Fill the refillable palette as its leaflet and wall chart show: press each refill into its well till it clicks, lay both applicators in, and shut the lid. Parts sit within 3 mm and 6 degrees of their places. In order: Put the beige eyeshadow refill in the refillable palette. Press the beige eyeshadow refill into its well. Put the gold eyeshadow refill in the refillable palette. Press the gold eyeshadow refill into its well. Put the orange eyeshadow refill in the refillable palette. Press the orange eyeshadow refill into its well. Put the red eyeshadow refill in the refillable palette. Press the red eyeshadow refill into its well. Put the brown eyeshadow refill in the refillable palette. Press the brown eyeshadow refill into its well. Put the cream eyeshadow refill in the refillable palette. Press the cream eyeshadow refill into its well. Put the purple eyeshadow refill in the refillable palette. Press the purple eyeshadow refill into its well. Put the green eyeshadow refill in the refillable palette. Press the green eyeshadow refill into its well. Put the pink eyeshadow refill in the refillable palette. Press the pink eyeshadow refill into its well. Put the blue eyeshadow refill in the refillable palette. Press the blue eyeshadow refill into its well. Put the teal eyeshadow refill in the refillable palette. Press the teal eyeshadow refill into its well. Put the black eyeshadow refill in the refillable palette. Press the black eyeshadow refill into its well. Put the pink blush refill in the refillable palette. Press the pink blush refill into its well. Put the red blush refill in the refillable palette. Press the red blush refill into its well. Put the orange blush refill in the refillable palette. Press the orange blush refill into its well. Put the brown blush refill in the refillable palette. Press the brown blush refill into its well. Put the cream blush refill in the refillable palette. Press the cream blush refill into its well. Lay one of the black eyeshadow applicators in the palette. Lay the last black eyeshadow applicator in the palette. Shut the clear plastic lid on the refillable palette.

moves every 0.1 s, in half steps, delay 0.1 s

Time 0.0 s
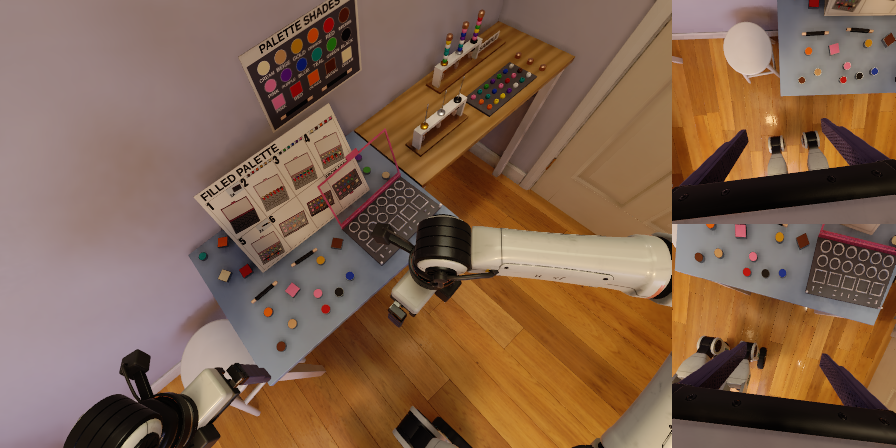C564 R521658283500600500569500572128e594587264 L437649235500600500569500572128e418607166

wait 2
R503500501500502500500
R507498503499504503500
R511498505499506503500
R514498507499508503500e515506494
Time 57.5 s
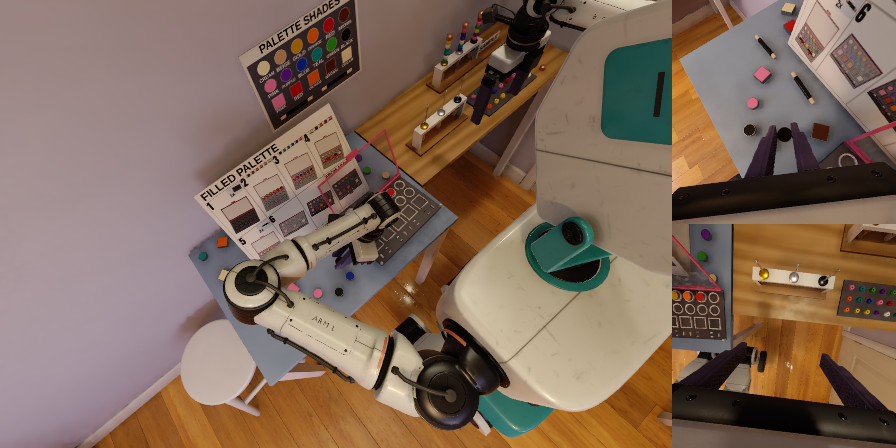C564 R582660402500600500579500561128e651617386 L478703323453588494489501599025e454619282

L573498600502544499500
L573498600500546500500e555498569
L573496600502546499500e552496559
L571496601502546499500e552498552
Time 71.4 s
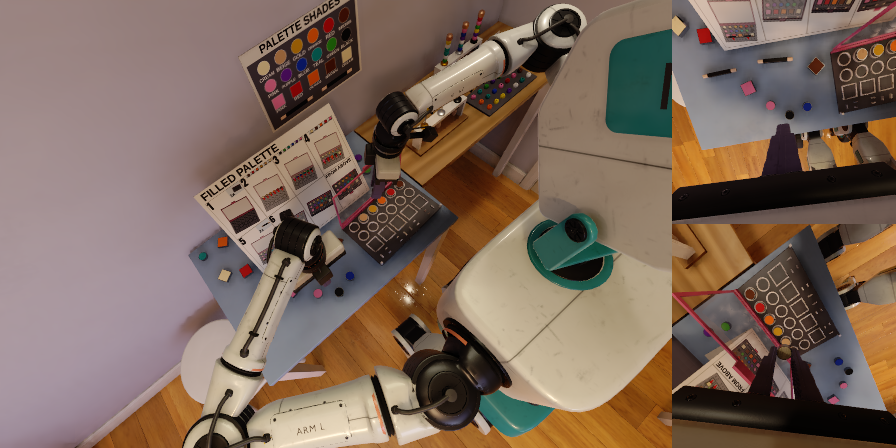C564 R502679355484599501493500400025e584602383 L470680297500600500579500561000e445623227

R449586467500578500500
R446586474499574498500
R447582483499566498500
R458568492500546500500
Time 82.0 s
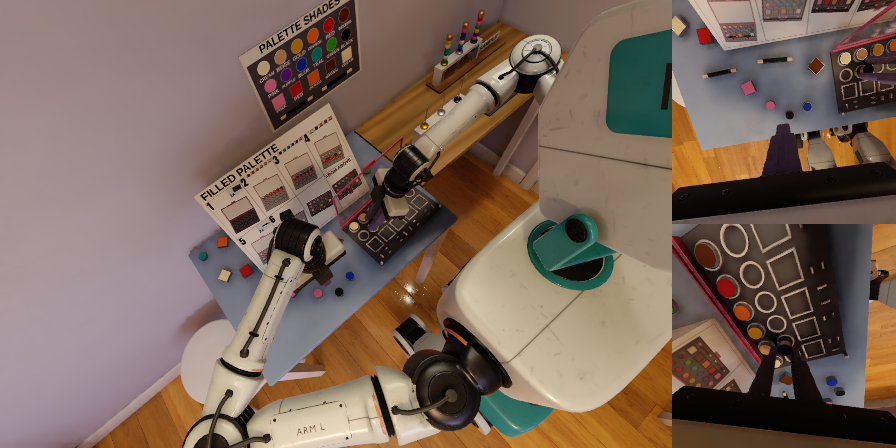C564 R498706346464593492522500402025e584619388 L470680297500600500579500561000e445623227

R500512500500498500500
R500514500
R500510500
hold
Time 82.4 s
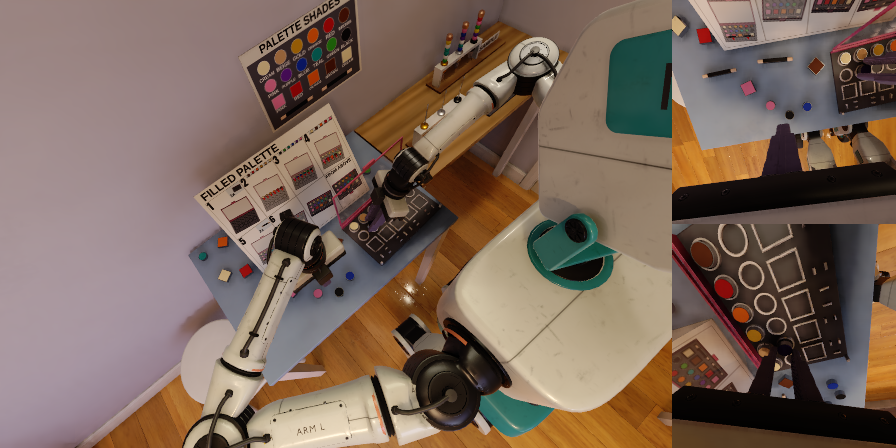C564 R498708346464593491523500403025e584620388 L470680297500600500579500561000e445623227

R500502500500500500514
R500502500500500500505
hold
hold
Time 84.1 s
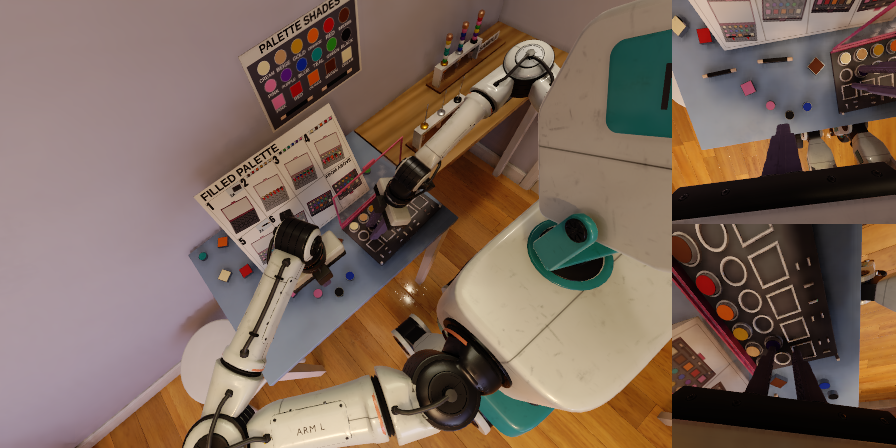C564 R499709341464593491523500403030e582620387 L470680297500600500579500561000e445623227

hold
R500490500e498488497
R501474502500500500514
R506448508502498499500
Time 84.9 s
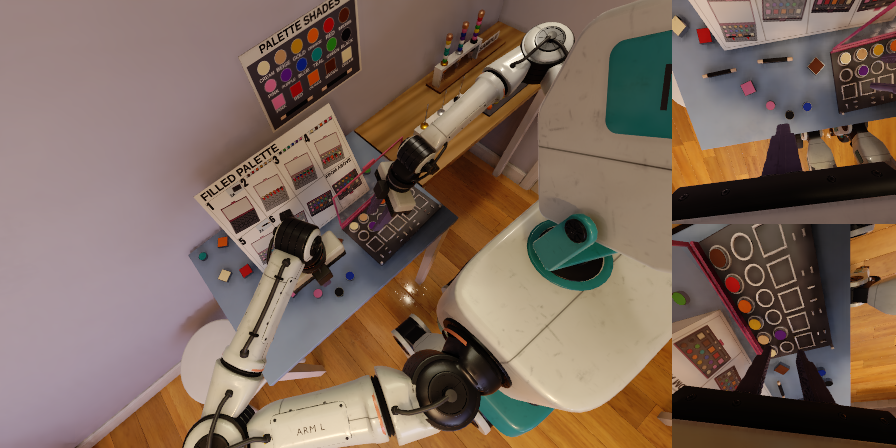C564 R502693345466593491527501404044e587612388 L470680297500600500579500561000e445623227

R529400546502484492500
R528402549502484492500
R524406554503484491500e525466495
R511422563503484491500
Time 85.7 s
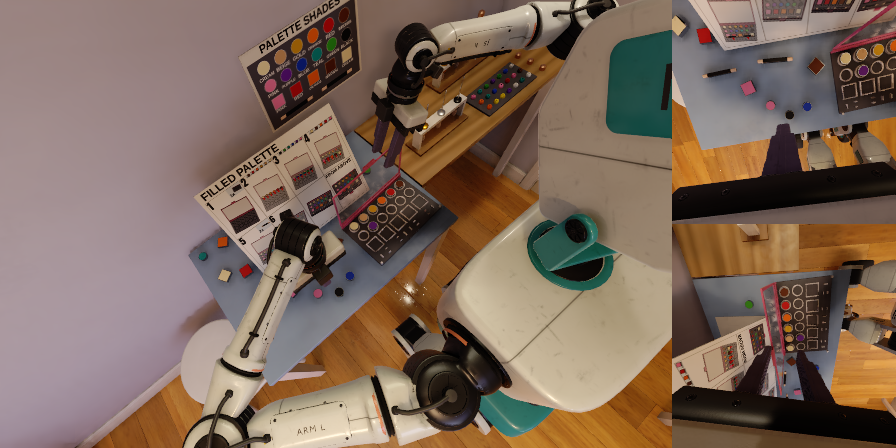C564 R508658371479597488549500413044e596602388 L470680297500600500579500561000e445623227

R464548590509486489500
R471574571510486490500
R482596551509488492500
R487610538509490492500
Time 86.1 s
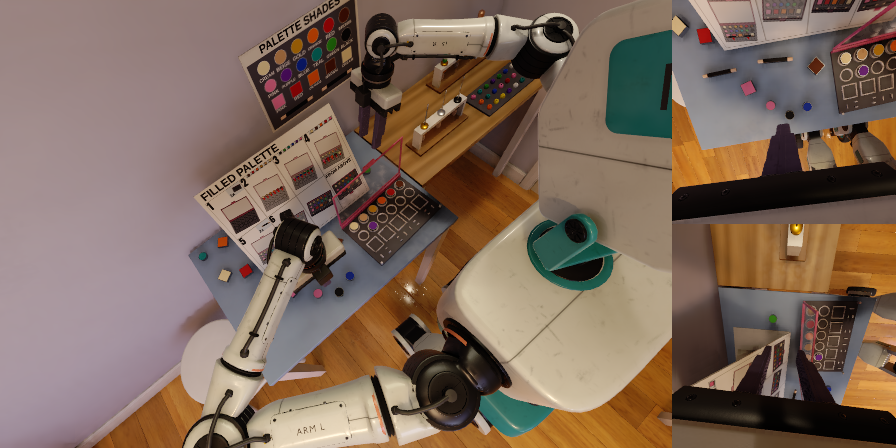C564 R501668390489599491559499419044e582608384 L470680297500600500579500561000e445623227

R493614532509488492500
R492610524512488492500
R494600519510490493500
R493576512508494494500
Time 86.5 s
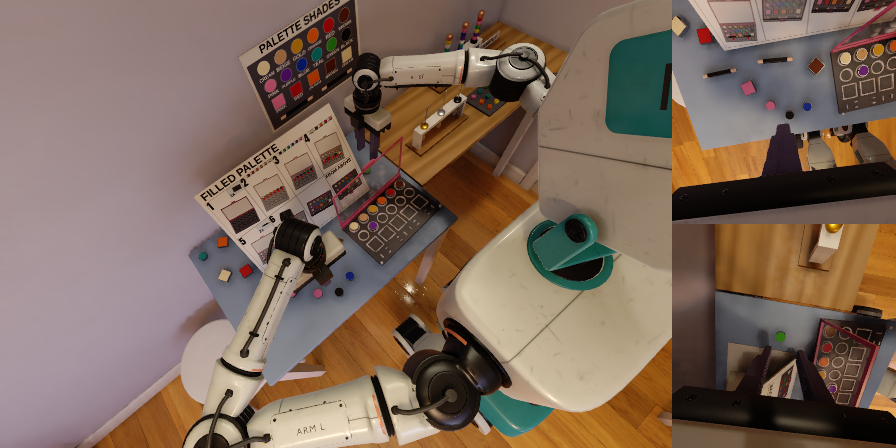C564 R499692397496600496566499425044e574620383 L470680297500600500579500561000e445623227

R495552506507496495500
R497526502
hold
hold
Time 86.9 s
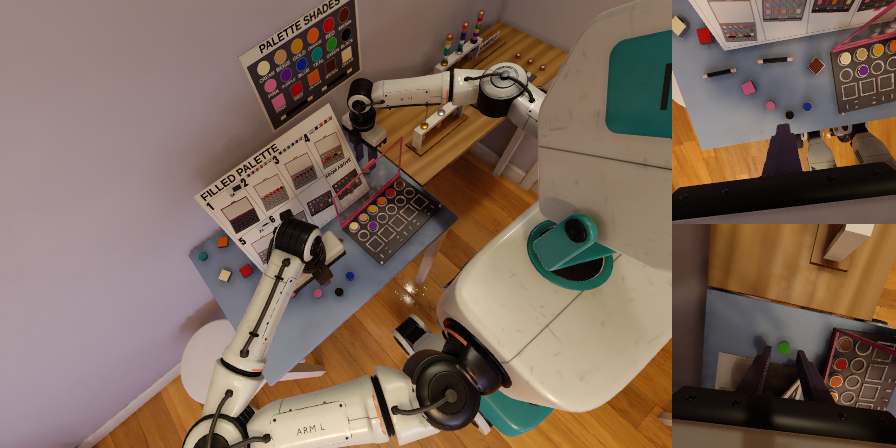C564 R498704398500600500568500427044e570626380 L470680297500600500579500561000e445623227

hold
R499516498
R499534498
R499538498500502500500
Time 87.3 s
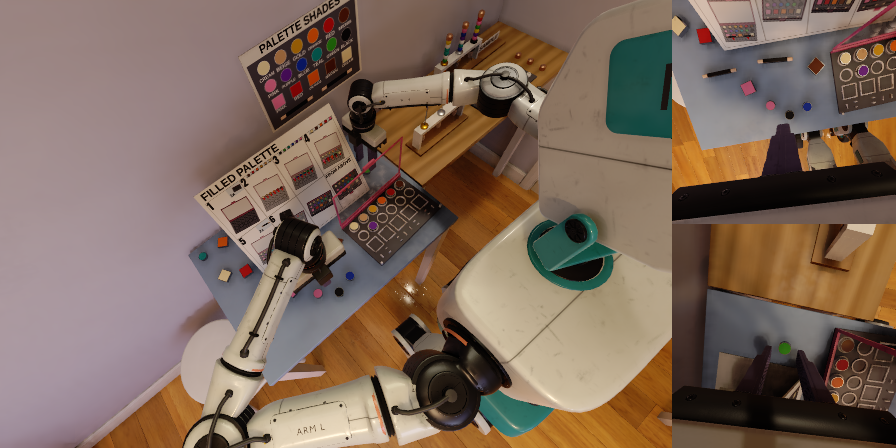C564 R498705398500600500568500427044e570627380 L470680297500600500579500561000e445623227

R500530500
R500520500
R500514500
hold
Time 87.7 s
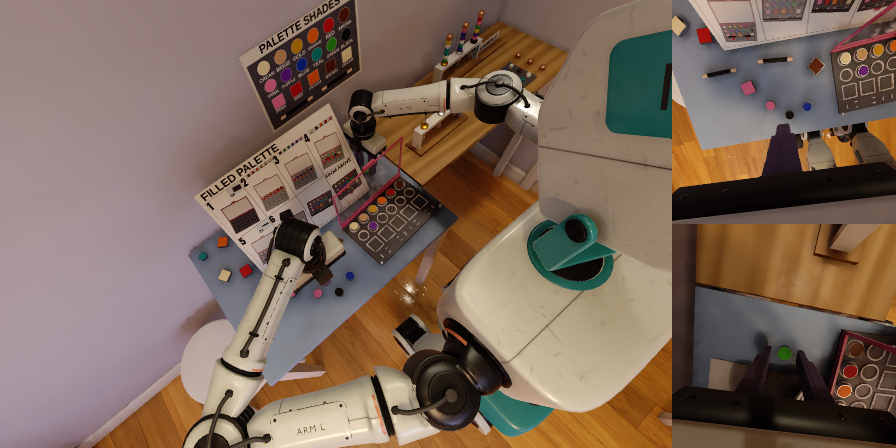C564 R498712398500600500568500426044e569631380 L470680297500600500579500561000e445623227

hold
R499500498500500500477
hold
R500500500
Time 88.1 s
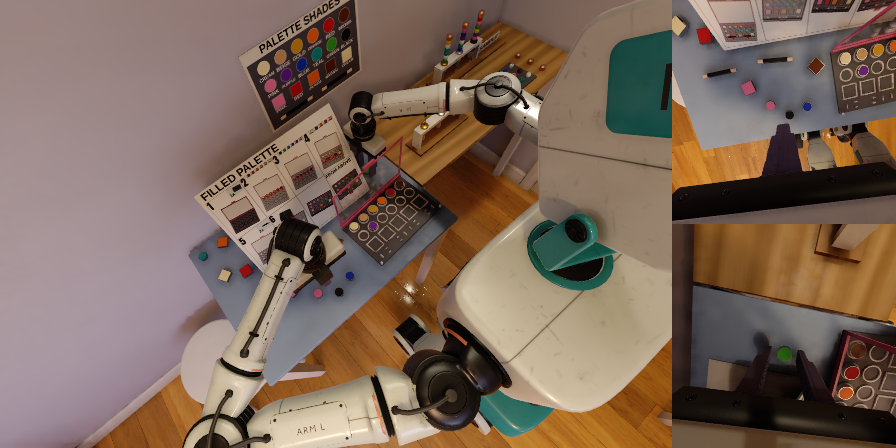C564 R497713398500600500568500426044e569631380 L470680297500600500579500561000e445623227

hold
hold
hold
hold
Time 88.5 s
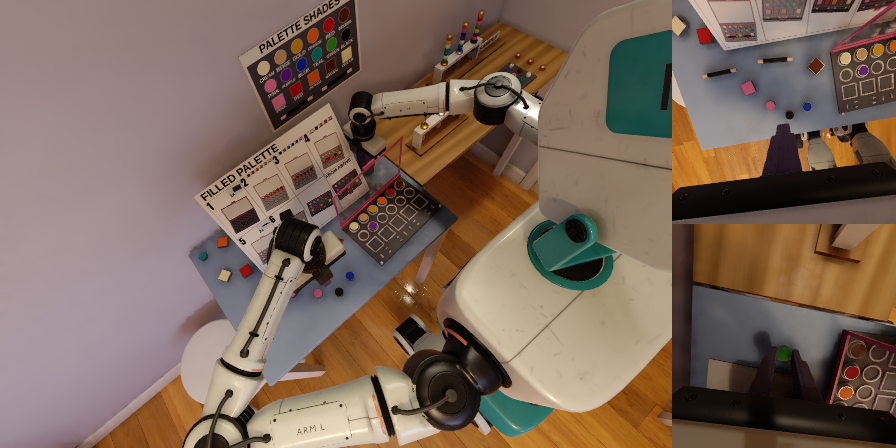C564 R498713398500600500568500426025e569631380 L470680297500600500579500561000e445623227

R500500500500500500495
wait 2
R500484500e501484502
R502466499500498500500
R506444501497494502500
R509424503493488505500
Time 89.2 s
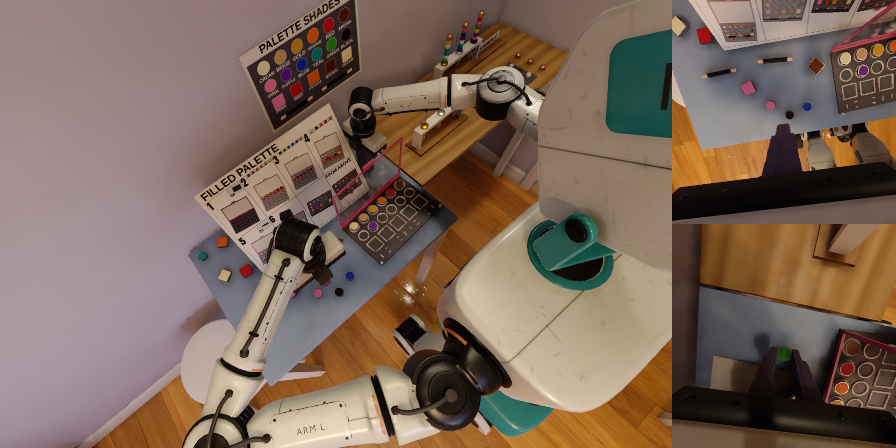C564 R498708398500600500569500427025e570628380 L470680297500600500579500561000e445623227

R515404494495480503500
R521392481497474502500
R523388470500468500500
R524390467501466497500
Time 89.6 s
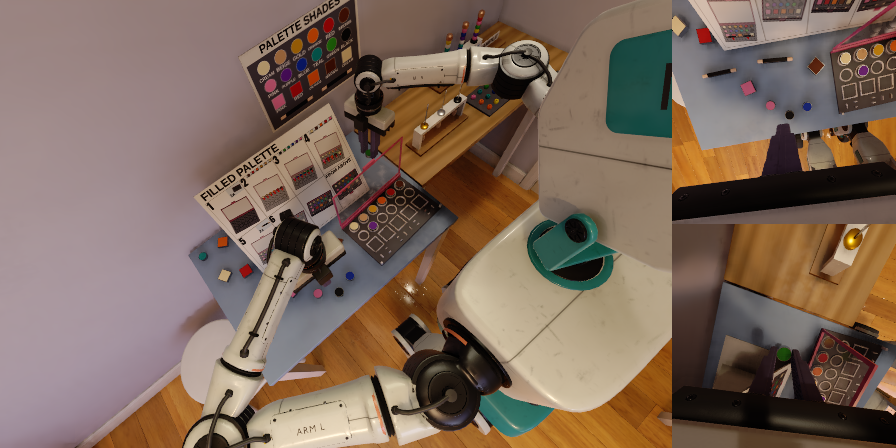C564 R501686396497600497580501439025e577618384 L470680297500600500579500561000e445623227

R526394463502466496500
R531402460502466496500
R542426447502466496500
R551458436503468498500e543464507
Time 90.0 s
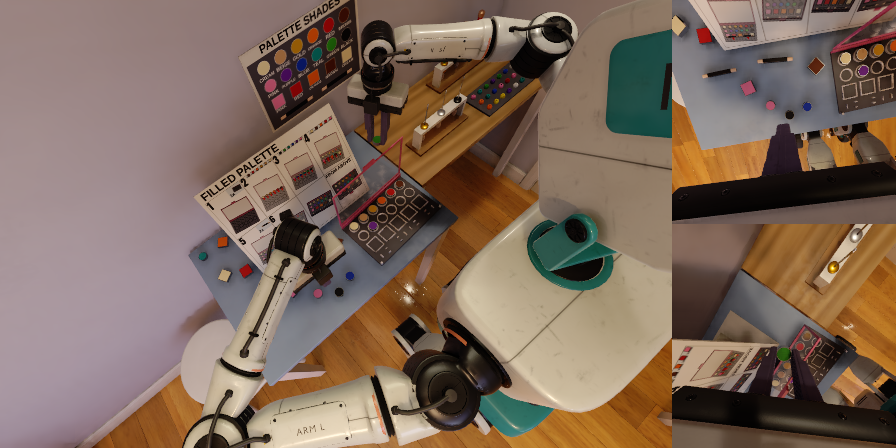C564 R508664387499600499593501462025e582606384 L470680297500600500579500561000e445623227

R554502434503468498500e547482512
R551540436503468498500
R538576450503466498500
R527600462502466499500
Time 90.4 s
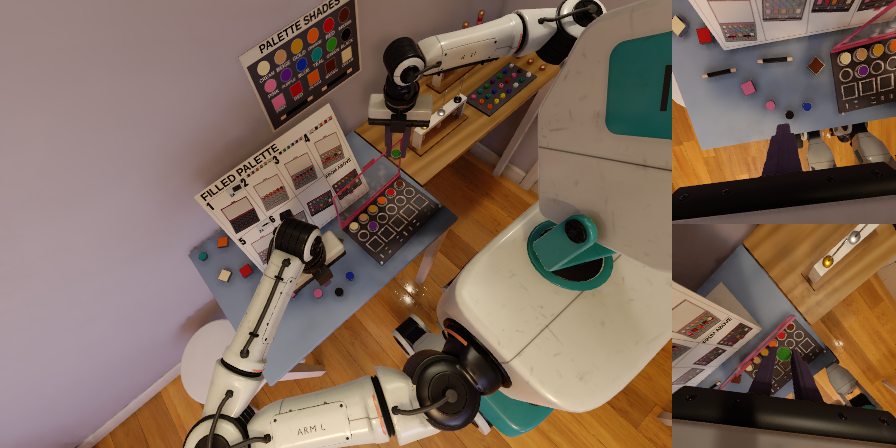C564 R519667373499600503599501486025e592602386 L470680297500600500579500561000e445623227

R519614470501466497500
R513616477502468499500
R506612481500470500500e495548511
R504602488496474501500
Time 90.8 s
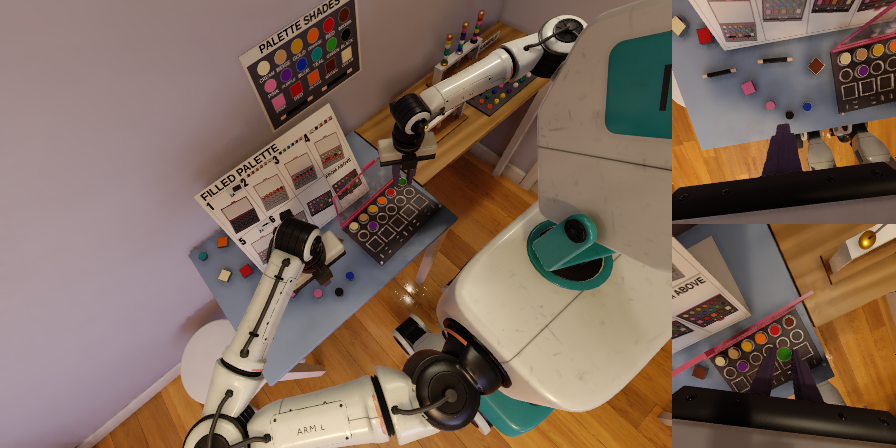C564 R523691367500600504599500512025e593612390 L470680297500600500579500561000e445623227

R499578496493484500500
R497554502494492499500
R497526502
R498508501
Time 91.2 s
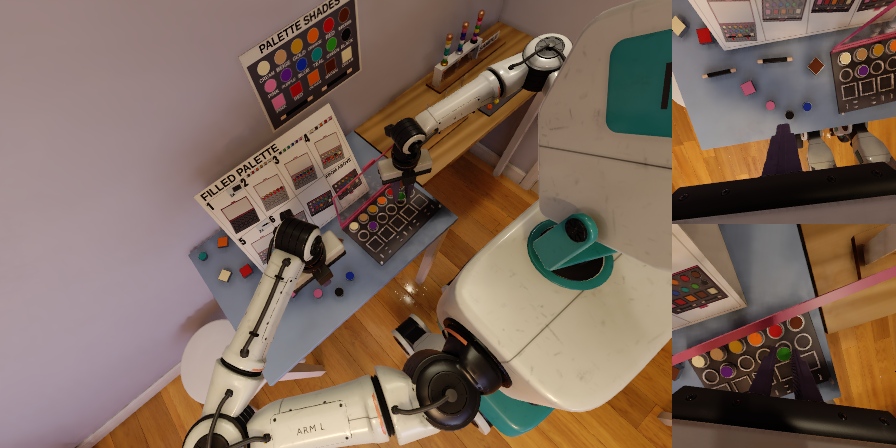C564 R523707367500600500597500523025e591621391 L470680297500600500579500561000e445623227

hold
R500498500498500501500
hold
hold
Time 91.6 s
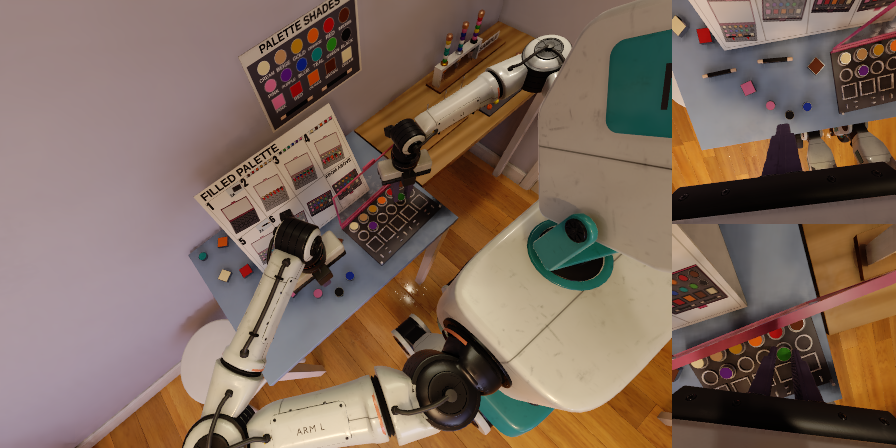C564 R522707367500600500597500523025e591622391 L470680297500600500579500561000e445623227

R501508497
R501516497
R499514498
R500510500
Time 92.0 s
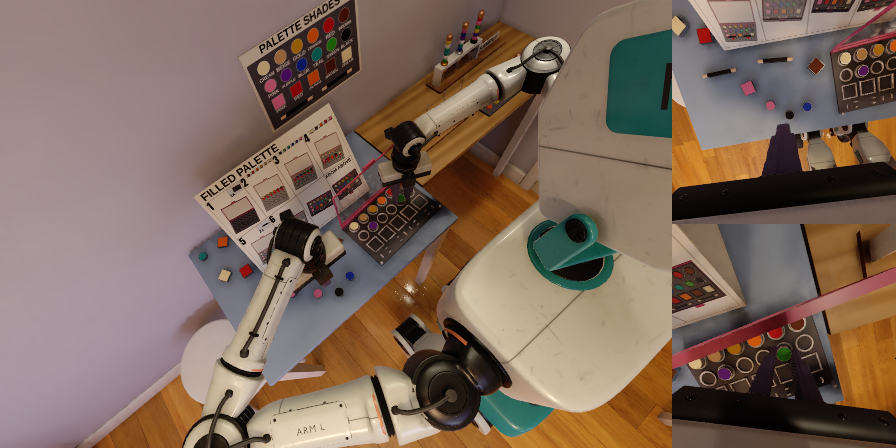C564 R522709366500600500597500523025e591623391 L470680297500600500579500561000e445623227

hold
R500502500500500500514
R500500500500500500505
hold
hold
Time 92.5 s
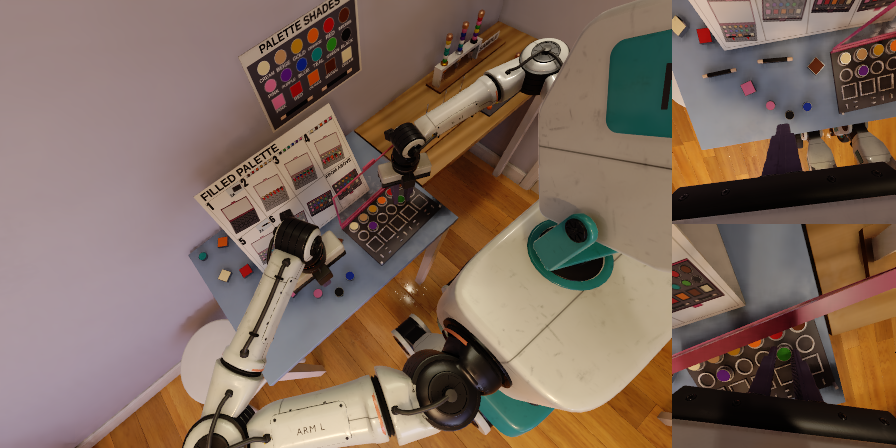C564 R522710366500600500597500523025e591624391 L470680297500600500579500561000e445623227

hold
hold
hold
R500496500
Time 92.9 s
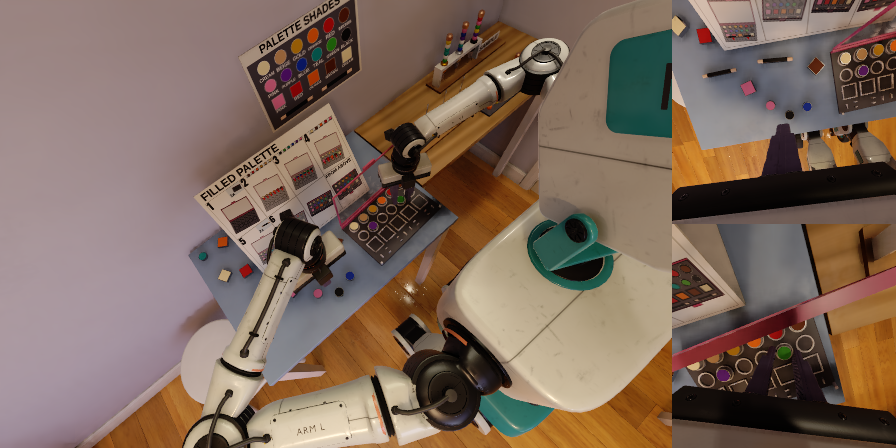C564 R522710366500600500597500523030e591624391 L470680297500600500579500561000e445623227

R501490502
R515492504
R526498506
R523504506
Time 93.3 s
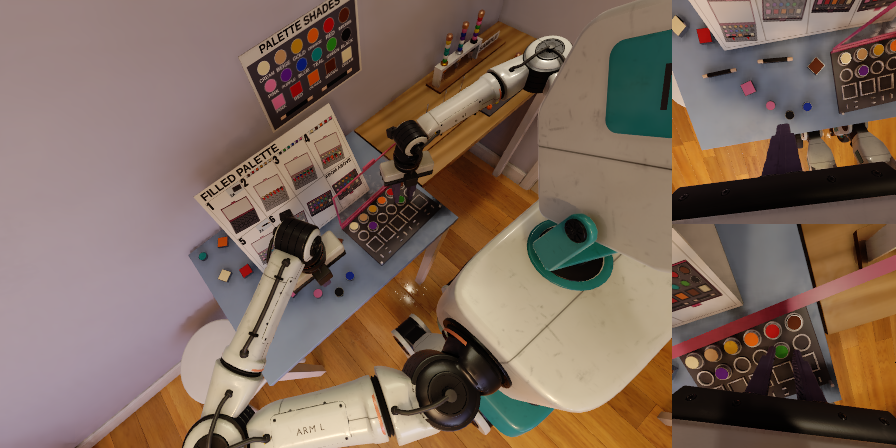C564 R525708367500600500597500523030e593623392 L470680297500600500579500561000e445623227

R514506503
R507510500
R503512501
R501510502
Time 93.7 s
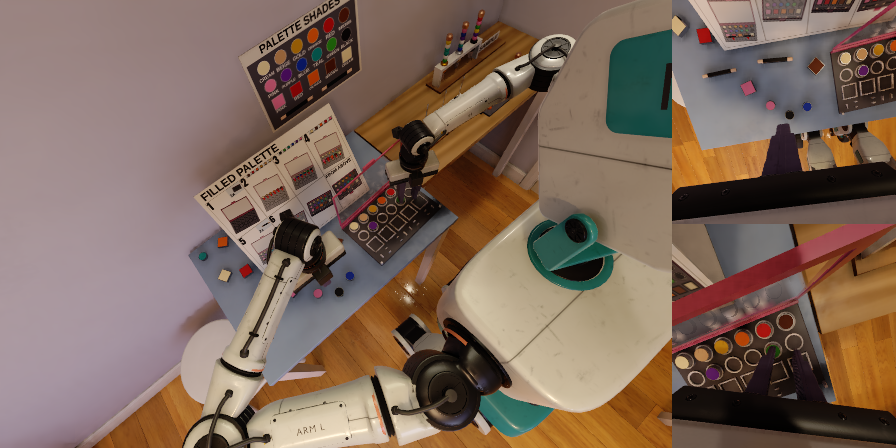C564 R527710368500600500597501523030e596623393 L470680297500600500579500561000e445623227

hold
hold
R501492502 L491516501498498501540
R504474502 L481534501498496501540
R520452511 L471554500500494500540
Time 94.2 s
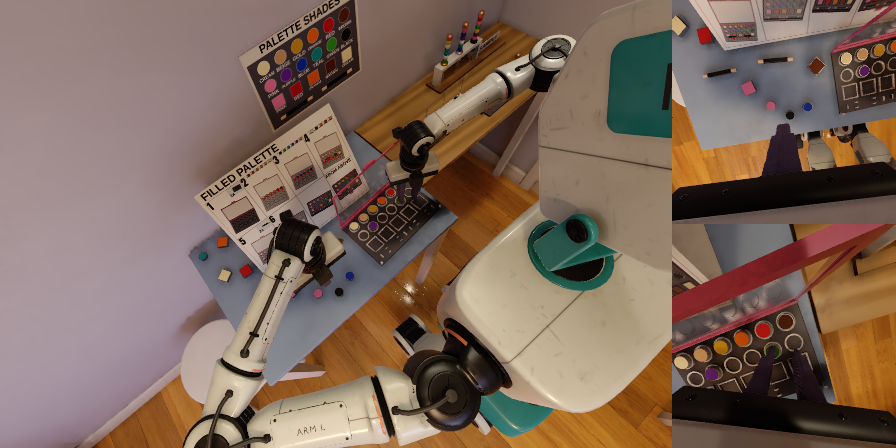C564 R527710368500600500597501523030e596624393 L470681297500600500579500562000e445623227

R540436523 L466568499502490499540
R562430538e574458505 L466572499500490500540
R576430547e592462503 L471568500500492500530
R584430552 L480554499
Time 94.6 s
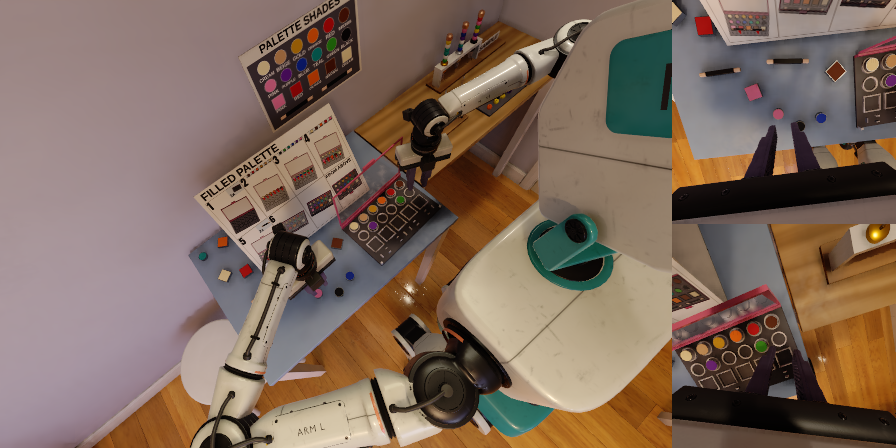C564 R535697373499600500597501523030e607617394 L463695297500600499575500566036e445628224

R585432553 L489538498501498502500
R588434554 L496518501
R588434554
R586434555 L500500500
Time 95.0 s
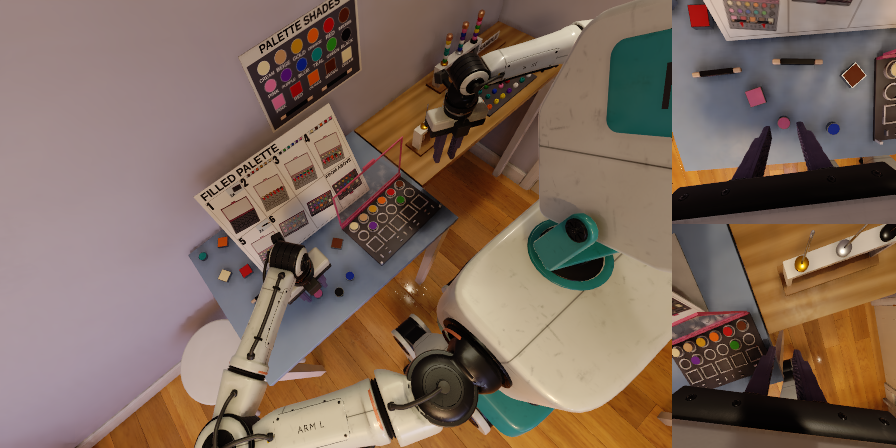C564 R554682384499600500597501523030e629613392 L460704297500600500573500568044e445630224

R585434553
R584436552e564496473
R579442548e555498474
R560454539e536500482
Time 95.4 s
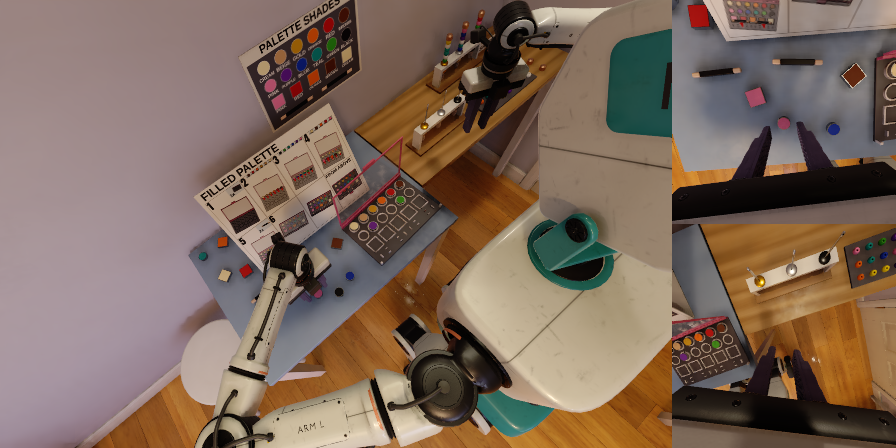C564 R572667396499600500597501523030e647613387 L460704297500600500573500568044e445630224

R541470528
R522484514
L500500500
hold
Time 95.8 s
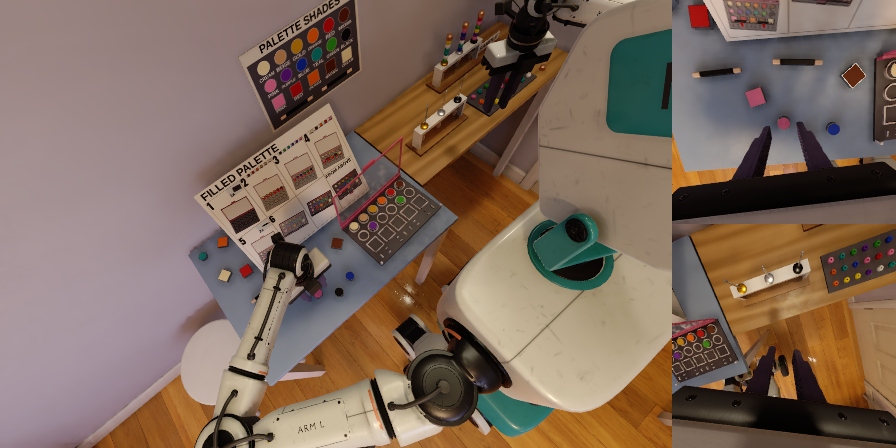C564 R582660402499600499597501523030e653613384 L460704297500600500573500568044e445630224

hold
L498518501
L498534501
L498536501
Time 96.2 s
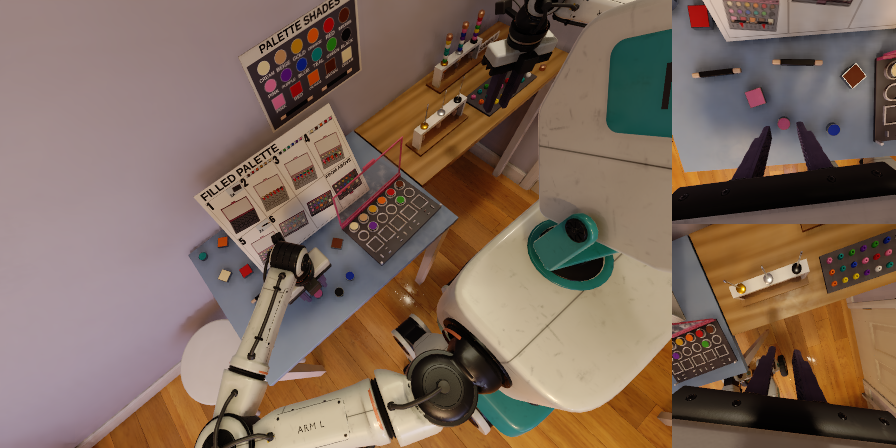C564 R582660402500600500597500523030e653613384 L460705297500600500573500568044e445631224

L500530500
L501520502
L500512500e499496506
L500506500
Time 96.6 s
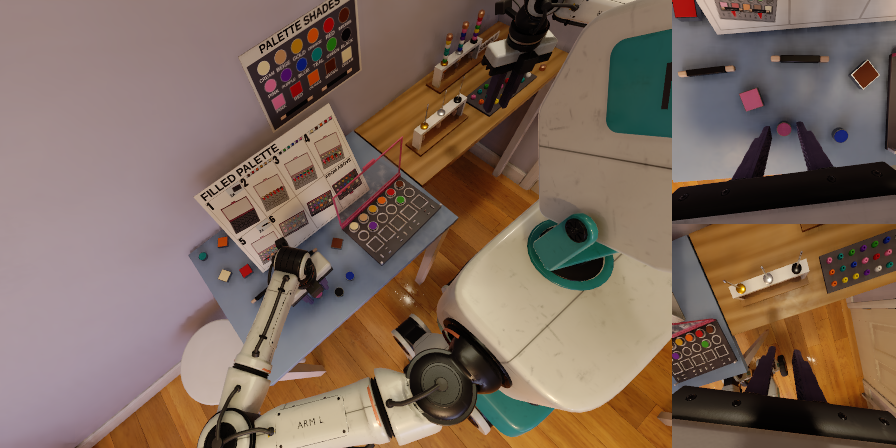C564 R582660402500600500597500523030e653613384 L460712297500600500573500568044e445633225

hold
hold
L500500500500498500477
hold
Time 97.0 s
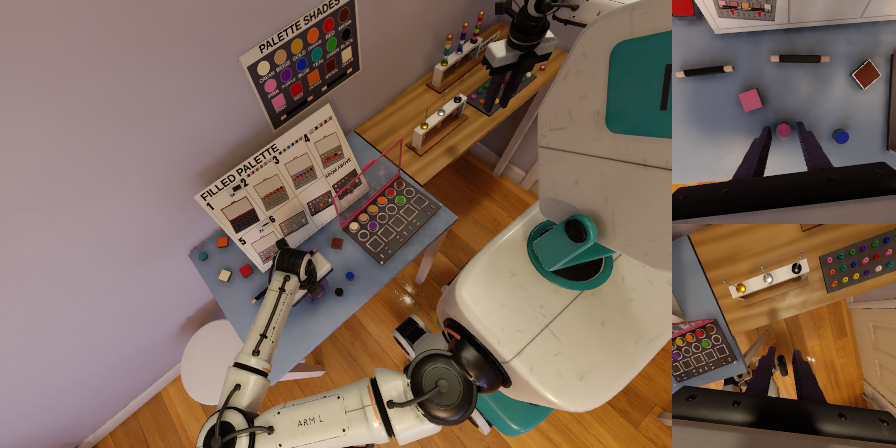C564 R582660402500600500597500523030e652613384 L460713297500600500573500568044e445632225

L500500500500500500500
hold
hold
hold
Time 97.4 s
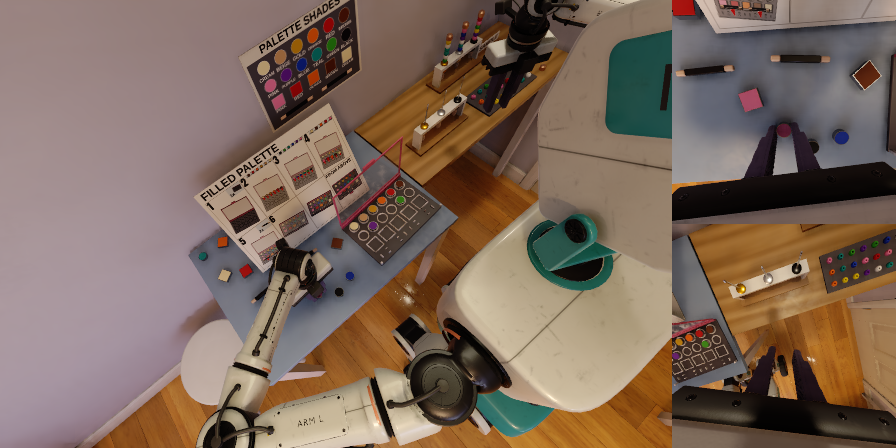C564 R582660402500600500597500523030e652613384 L460713297500600500573500568025e445632225

L500500500500500500495
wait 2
L500486500
L503470505
L521464527
L543466553
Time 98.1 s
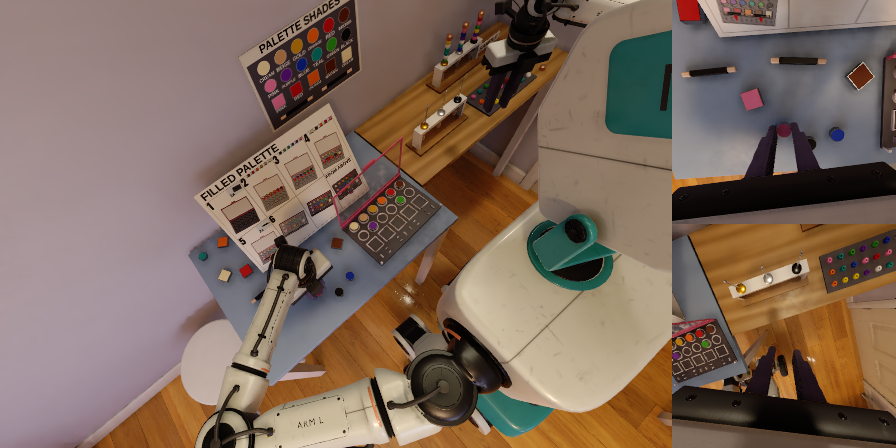C564 R582660402500600500597500523030e652613384 L460709298500600500573500569025e445631225

L562474576
L574484590
L580492596e503494629
L580496596503500501500
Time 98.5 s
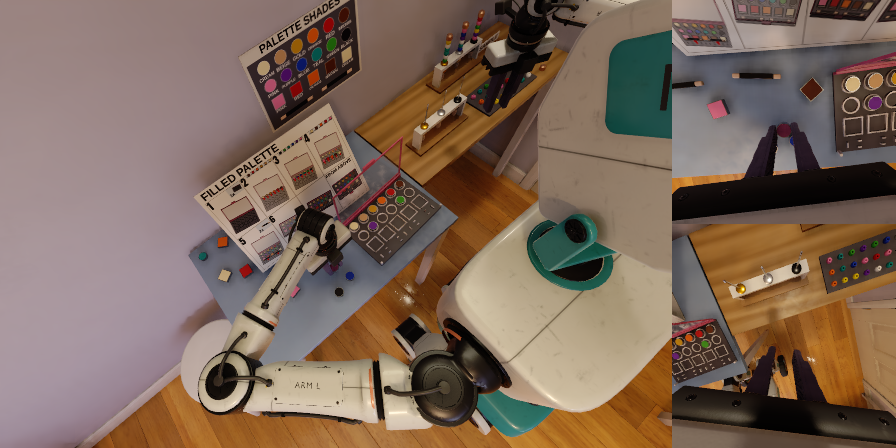C564 R582660402500600500597500523030e652613384 L474704316500600499573501568025e443631245

L574500595
L569506586
L551514567502500499500
L532520543
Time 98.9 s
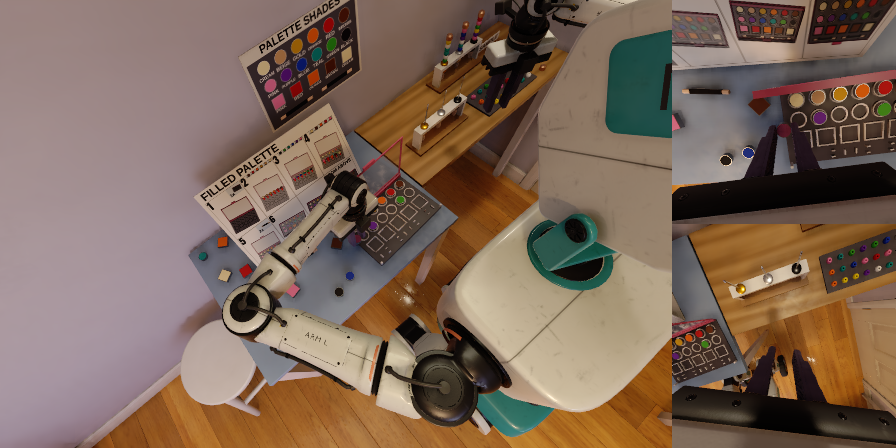C564 R582660402500600500597500523030e652613384 L490704335499600500573501568025e448631271

L515514521
hold
hold
hold
